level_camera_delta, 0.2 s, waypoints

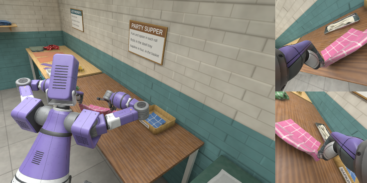R -157 791 1167, 2 100 6, 15 -7 99, 0, tips 13 36 125, 18 48 125, 4 48 125, -13 47 122. L -434 791 1241, 2 100 7, -36 7 -93, 0, tips 14 -37 124, 17 -50 125, 5 -47 124, -12 -47 122. Base. Camera 937, 3 46 89, 100 -7 0

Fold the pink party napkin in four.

R507518528500500500501t505525490i502486495m501493497r500500500 L507518529500500500500t504478491i502514494m500505498r500499500 B500500500
